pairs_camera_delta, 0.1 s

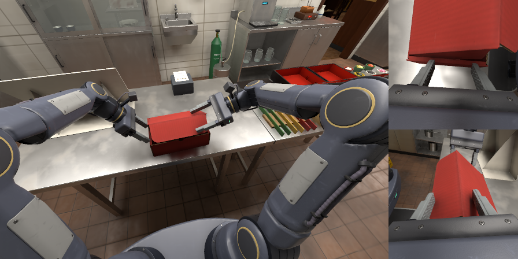R 8 -35 568, -90 39 20, -26 -85 46, 73. L -193 11 615, 50 47 73, 26 72 -64, 70. Base. Camera 548, 0 -67 -74

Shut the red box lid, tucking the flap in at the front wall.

R: position x=-3 y=+2 z=+17 rotation rx=+4.2 ry=-0.4 rz=+0.5 grip=-1 | L: position x=+0 y=+8 z=+8 rotation rx=-0.5 ry=-0.8 rz=+0.8 grip=+1 | base forward=+0 left=+0 turn_left=+0.0
